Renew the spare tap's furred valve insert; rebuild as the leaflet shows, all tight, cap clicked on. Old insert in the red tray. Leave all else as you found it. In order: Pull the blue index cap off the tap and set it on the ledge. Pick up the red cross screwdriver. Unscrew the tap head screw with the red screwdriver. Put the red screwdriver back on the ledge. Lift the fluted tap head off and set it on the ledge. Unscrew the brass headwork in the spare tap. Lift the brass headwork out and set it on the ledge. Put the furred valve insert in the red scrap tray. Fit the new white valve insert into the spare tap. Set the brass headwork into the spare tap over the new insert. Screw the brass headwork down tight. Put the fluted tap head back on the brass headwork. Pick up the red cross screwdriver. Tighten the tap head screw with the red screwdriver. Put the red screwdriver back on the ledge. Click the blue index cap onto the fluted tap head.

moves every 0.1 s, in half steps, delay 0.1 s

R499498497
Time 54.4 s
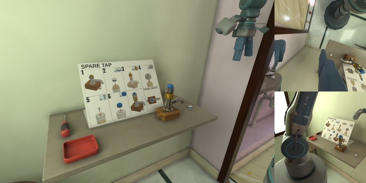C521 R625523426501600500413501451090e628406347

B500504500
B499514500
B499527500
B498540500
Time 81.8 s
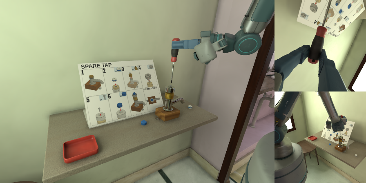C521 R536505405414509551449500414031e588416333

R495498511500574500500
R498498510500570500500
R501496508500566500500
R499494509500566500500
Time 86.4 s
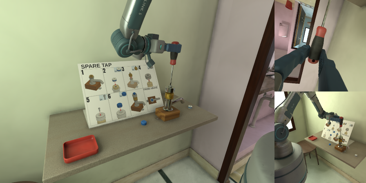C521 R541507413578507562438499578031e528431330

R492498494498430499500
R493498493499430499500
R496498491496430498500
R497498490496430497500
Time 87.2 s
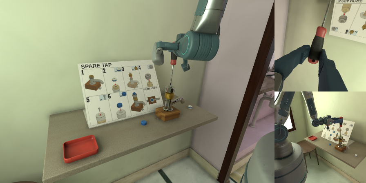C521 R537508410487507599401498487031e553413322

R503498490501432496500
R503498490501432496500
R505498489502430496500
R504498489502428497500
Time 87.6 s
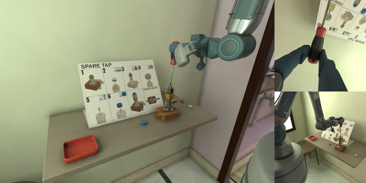C521 R536508407442507581419498442031e573413328

R506498489502428497500
R507498490503428497500
R508498491503430498500
R508498490504430500500
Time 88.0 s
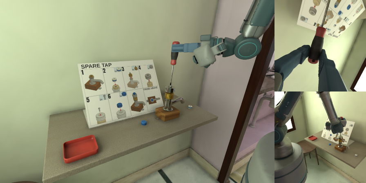C521 R537508405409508540459498409031e588418335

R508500492504430500500
R507500494504428501500
R507500495504434501500
R506500496504442500500
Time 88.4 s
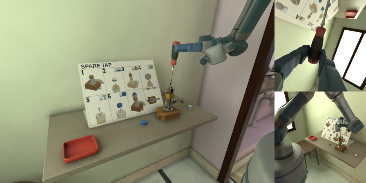C521 R539508403401508490510498401031e593430347

R504500497504456500500
R503500497503472503500
R501496498503486503500
R498490499
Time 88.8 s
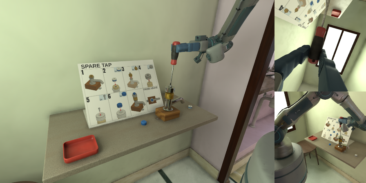C521 R541508403408508463537499407031e591441356

R496484500
R496476499
R499482497501506503500
R499488497500516500500
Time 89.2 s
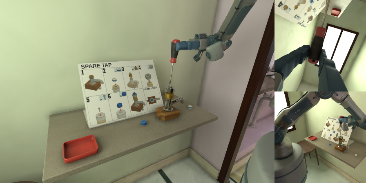C521 R540506403408508462538499408031e590441356

R496494499500532500500
R494496500500550500500
R491496502500566500500
R491496505500578500500
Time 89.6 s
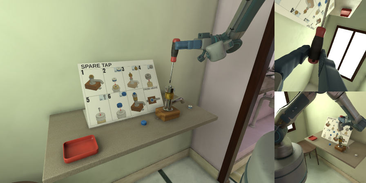C521 R539505404401507489511499401031e592433349

R490496506500584498500
R491498507500586498500
R491498507499582498500
R495498509497580499500
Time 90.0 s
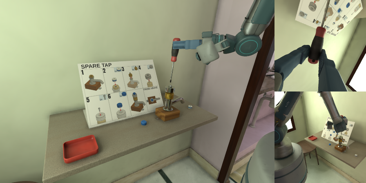C521 R537505405412507547453500412031e589418334

R497496509497576499500
R497496508500570500500
R496496507500568500500
R497496508500566500500
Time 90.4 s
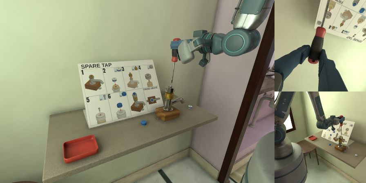C521 R537505408448508585415499448031e576410325

R498494508500566500500
R499494508502568501500
R498496508502570500500
R499496508502572500500
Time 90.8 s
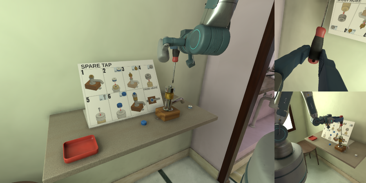C521 R538505410493508599400500493031e558410319

R500494508502578500500
R503494508502584502500
R504496507501586502500
R505498506501586502500
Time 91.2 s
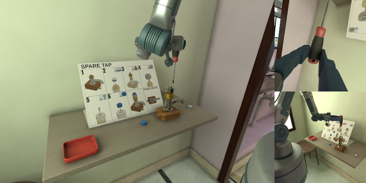C521 R539505412548508587412500548031e540416319

R508498504501586502500
R508498503501584501500
R510498500500578500500
R513498498501566498500
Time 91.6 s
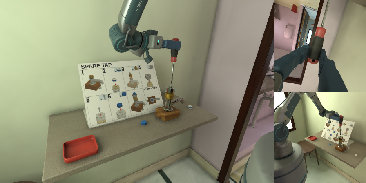C521 R541505413589509544456499590031e528431330

R512498496501548498500
R509498496501530498500
R505496497500514498500
hold
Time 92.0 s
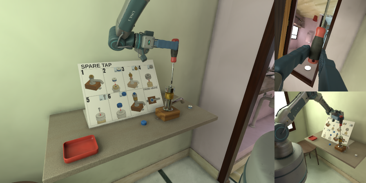C521 R542505413599508513486500599031e526445341

hold
hold
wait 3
R504502501503500504500
R506506503505500509500
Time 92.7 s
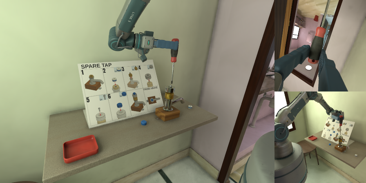C521 R542505413599508513487500599031e525446342

R504508500
R502508498
R502508498
R502506498
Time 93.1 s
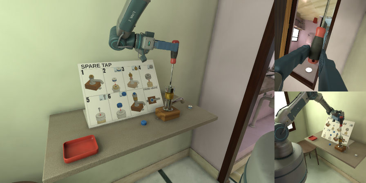C521 R543507413598511513487497599031e526446342

R502504498500494502500
R500502500502484502500
R496502500502468502500
R494500501502452500500
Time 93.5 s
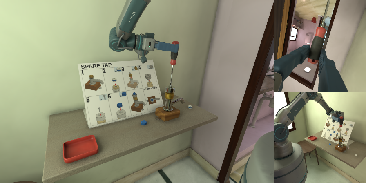C521 R543508413598511518482498598031e526444341

R492500500502440500500
R492500499499432502500
R490500498499430502500
R491498495497430501500
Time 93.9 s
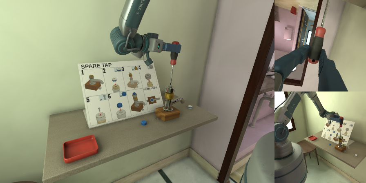C521 R541508414582510556444497583031e529430330

R492498494497430500500
R493498493497430500500
R496498491497430500500
R497498490497430499500
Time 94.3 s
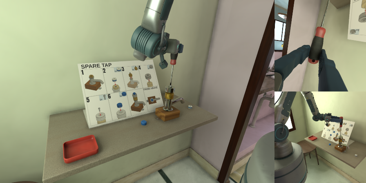C521 R539508413543510590410496543031e538418321

R496498491499430496500
R497498490499432496500
R499498490499434496500
R500498490500434496500
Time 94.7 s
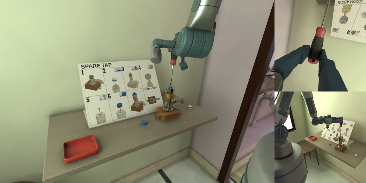C521 R537508410493511599400496494031e554412321

R501498490500434496500
R502498490501434496500
R502498488501434496500
R504498488502432496500
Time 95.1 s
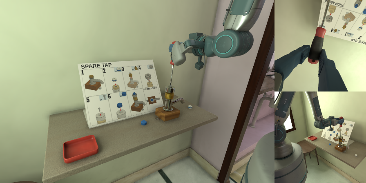C521 R536508408448511585414496448031e573411325

R505498489502430497500
R506498490504428498500
R505500490504428499500
R506500491503428498500
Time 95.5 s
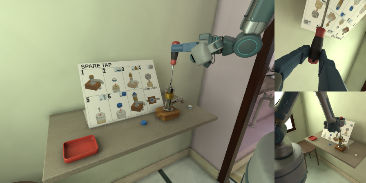C521 R537508405414511549450496413031e587416333

R505500493504428498500
R506500494503430501500
R507500493502434502500
R506500494504440502500
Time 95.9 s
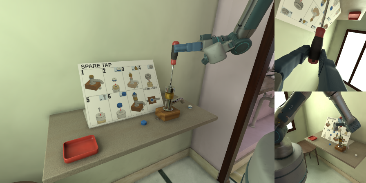C521 R539508404401512499501496400031e592428345

R504500494502452500500
R503500496502468500500
R499498496501482502500
R499492497
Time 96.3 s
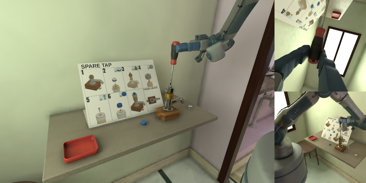C521 R541508403407512465535497406031e591439355

R498486499
R498478499
R497478497502504501500
R496486499502512501500
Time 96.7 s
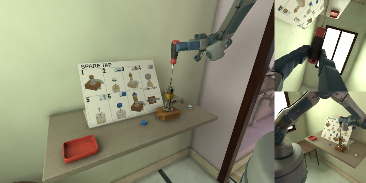C521 R541507403408511462538497408031e590440355

R496494499500528500500
R496496501500548500500
R491496502500564500500
R490494502500576500500
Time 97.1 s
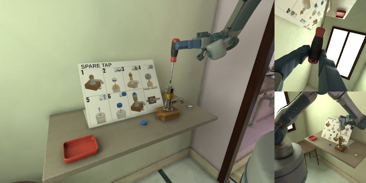C521 R540505403403511480519497402031e592432349

R490496506500584498500
R491496507500586498500
R492498508498582499500
R495498509497578499500
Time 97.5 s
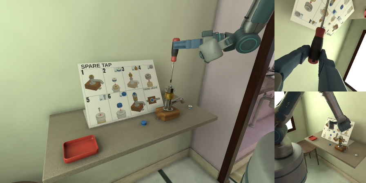C521 R537505405408510537462498407031e589417333

R497498509499574498500
R497498508500570500500
R496498507500568500500
R499496509500568500500
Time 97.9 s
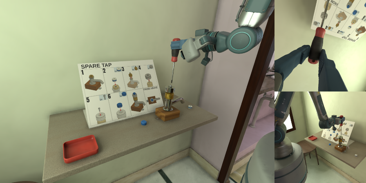C521 R537505407440512579420497440031e577410323

R498494508500568500500
R497494508502566501500
R498494508502568500500
R501494508502568500500
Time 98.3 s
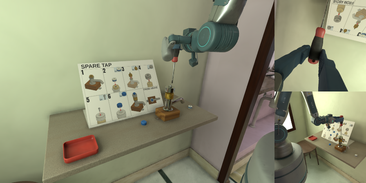C521 R538505409483512598401497483031e560409318

R502494508500572500500
R503494508502578500500
R502496508502582501500
R503498507501584502500
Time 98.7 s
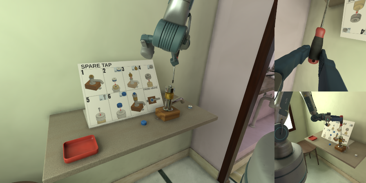C521 R539505412534511593406498534031e543414317

R508498505501586502500
R510498502500586500500
R510498501500582500500
R510498499501572498500
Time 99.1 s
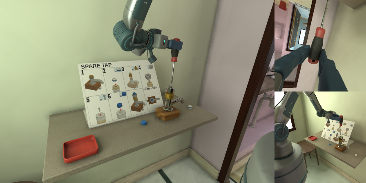C521 R541505413582512556443498582031e530428328

R512498497501558498500
R509498497503540499500
R507496497502522500500
hold
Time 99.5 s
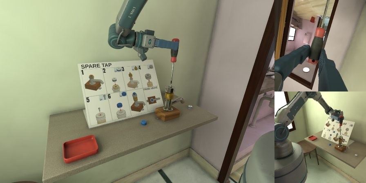C521 R542505413598512516484498599031e526443340

hold
R502498498500500498500
hold
hold
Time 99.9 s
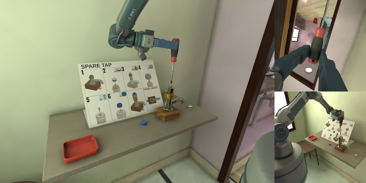C521 R542505413598512513487497599031e526445341

hold
hold
hold
R502502498500500502500
R504506498501500506500
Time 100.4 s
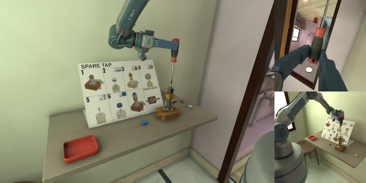C521 R542505413599511513487497599031e526445342

R504508498
R504506498
R502508498
R500506500
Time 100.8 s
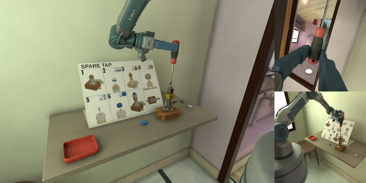C521 R543507413598514513487496599031e526445342

R500504500500492500500
R500502498500484500500
R498502498500468500500
R494500499500454500500
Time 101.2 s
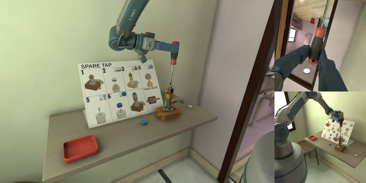C521 R543508413597513521480496598031e526444340

R492500498500440502500
R492500500499432502500
R491498496497428501500
R491498495497430501500
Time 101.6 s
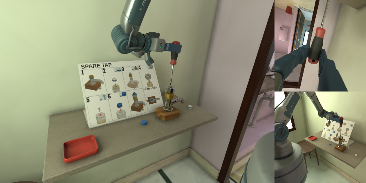C521 R541508413578512561439496579031e529430329

R492498494497430500500
R493498493497430500500
R496498491497430500500
R495498491499430498500
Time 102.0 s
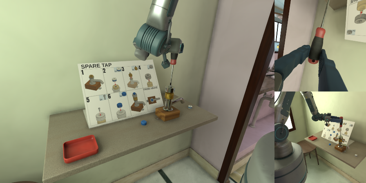C521 R538508412537513592408496538031e539417320

R496498491499430498500
R497498490499432498500
R499498490497434496500
R500498490500434496500
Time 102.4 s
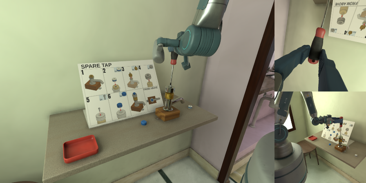C521 R537508409488513598401495488031e554411319

R501498490500434498500
R502498490500434498500
R501498490501434496500
R503498490502432496500
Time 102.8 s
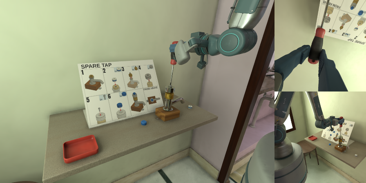C521 R537508407444513582417495444031e573410324

R504498491504428498500
R505498491504428498500
R505498490504428499500
R506500491503428498500
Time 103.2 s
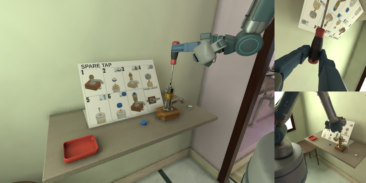C521 R537508405411513543456495410031e587416332

R505500493503428501500
R506500494503430501500
R505500493504434501500
R504500494504440500500
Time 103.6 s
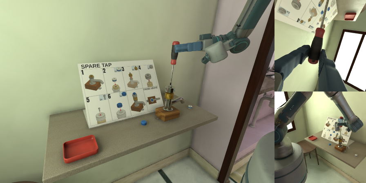C521 R540508403401514493507495400031e592428345

R502502496502452500500
R503502496500468500500
R501498496501482502500
R499492497
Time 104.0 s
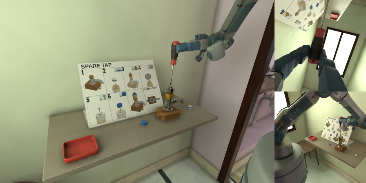C521 R541508403408514463536496407031e591439354

R496486499
R496478499
R496480499500504500500
R498488499502514501500
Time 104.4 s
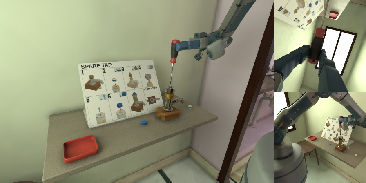C521 R541506403409514462538496408031e590439354

R496494499502530501500
R494494498500546500500
R492494500500562500500
R490494503500576500500
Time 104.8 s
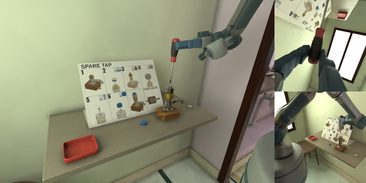C521 R539505403402513486514496401031e592432348

R490496506500584500500
R491498507500586498500
R494498508499582498500
R494498507497578499500
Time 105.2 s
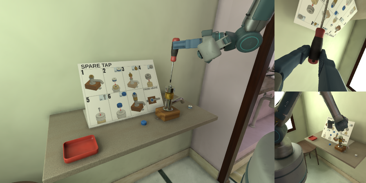C521 R537505405411513544455497411031e589417333

R496498508497574499500
R495498507499570499500
R496496507500568500500
R497496508500568500500
